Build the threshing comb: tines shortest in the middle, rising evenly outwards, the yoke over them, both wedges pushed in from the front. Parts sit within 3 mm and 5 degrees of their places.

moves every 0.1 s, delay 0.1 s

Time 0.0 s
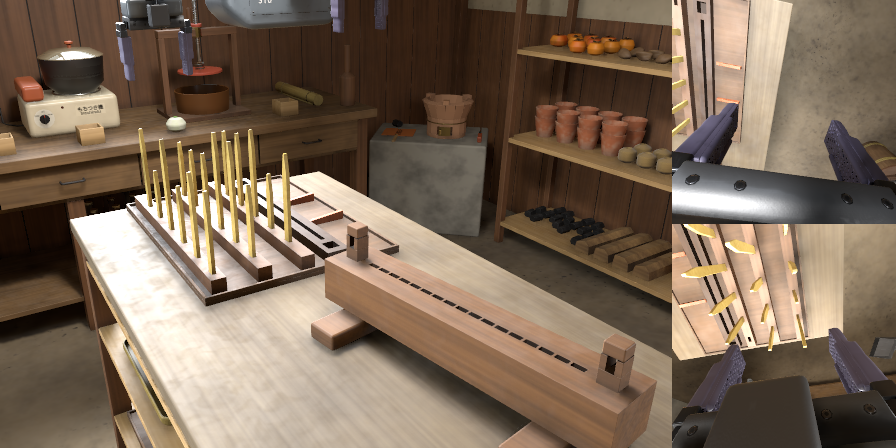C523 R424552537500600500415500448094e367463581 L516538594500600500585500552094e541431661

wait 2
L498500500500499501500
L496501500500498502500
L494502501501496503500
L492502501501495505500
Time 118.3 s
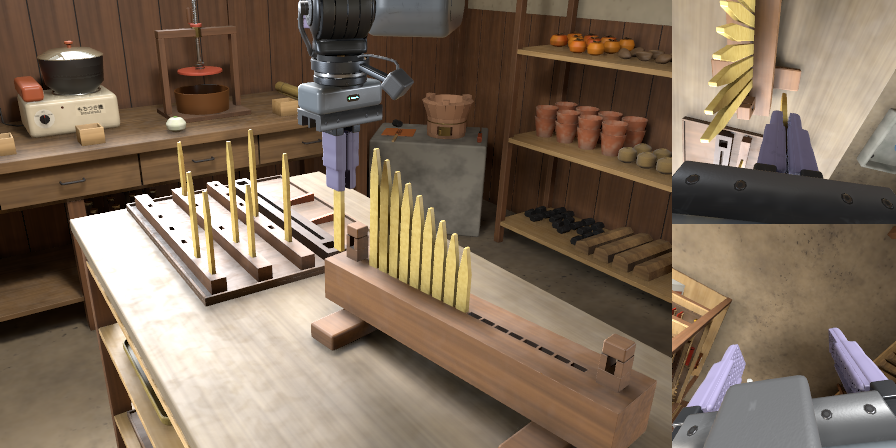C523 R486552758500600500529500596094e557463763 L509571437500600501420500440006e536460498

L538501462499498500500
L539502462
L539501462500498500500
L540501464
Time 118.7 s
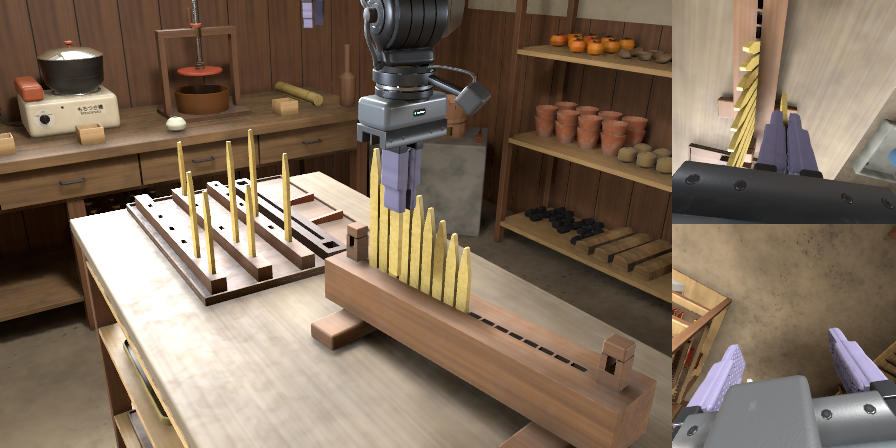C523 R486552758500600500529500596094e557463763 L529572418499600501422500437006e535469493

L540502470499498499500
L537505487
L533509503499499500500
L523515510
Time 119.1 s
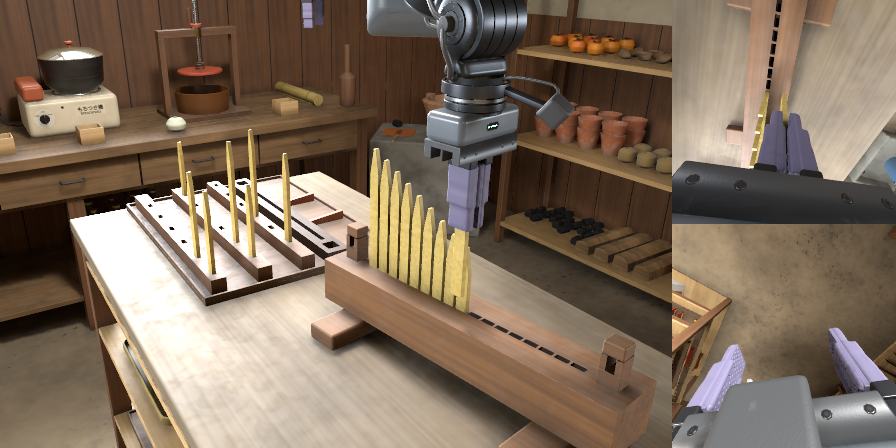C523 R486552758500600500529500596094e557463763 L543574413500600500423500436006e539476491

L513519510500499500500
L505514506
L501506502
hold
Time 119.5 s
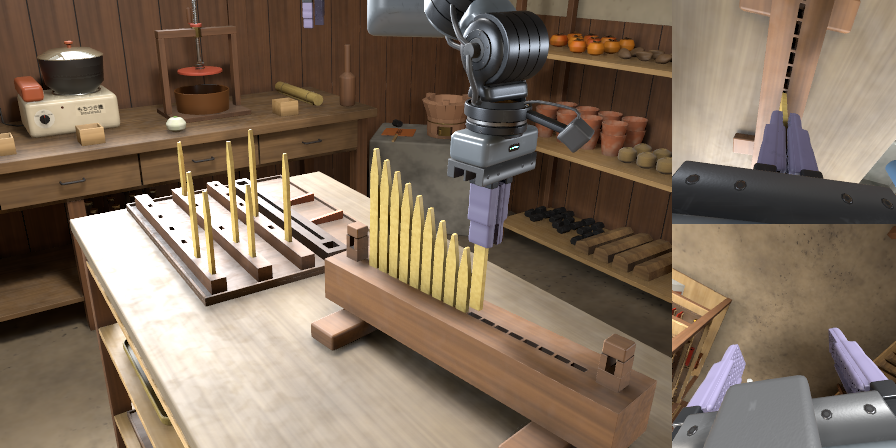C523 R486552758500600500529500596094e557463763 L547580416500600500424500435006e542478491

hold
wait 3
L500502499
L500505499
L499508500
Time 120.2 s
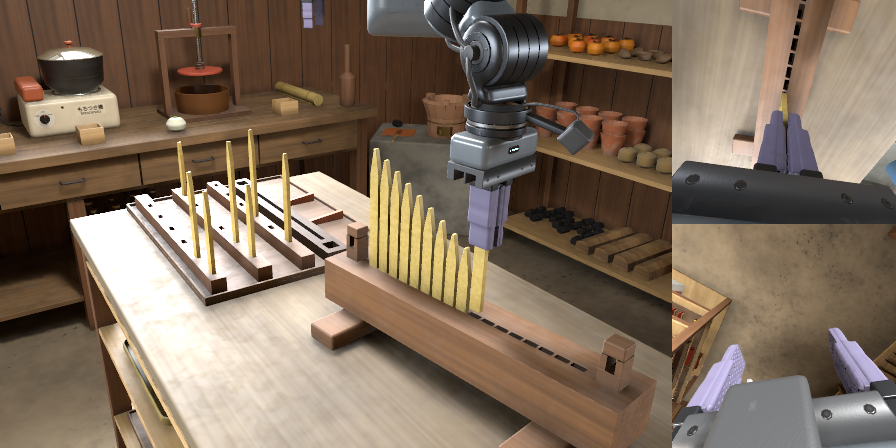C523 R486552758500600500529500596094e557463763 L547581416500600500424500435006e542479491

L499509500
hold
L500501500
hold
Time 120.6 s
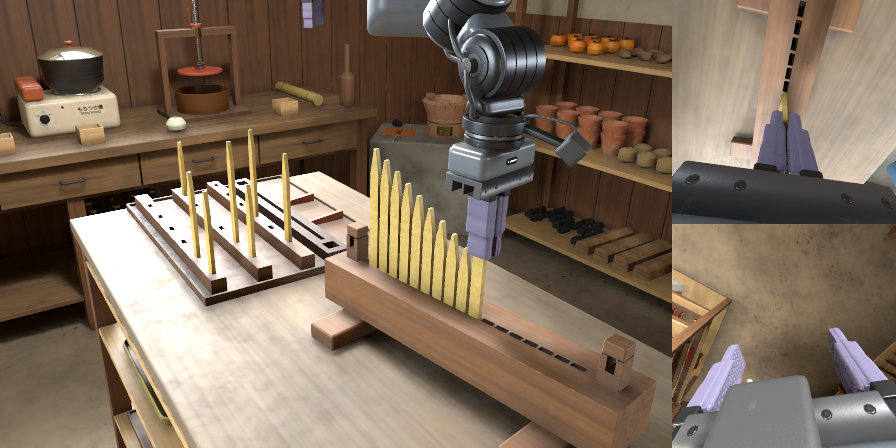C523 R486552758500600500529500596094e557463763 L547583416500600500424500435006e542480490

hold
L500509500
L500517500
L500518500
L500512500500500500514
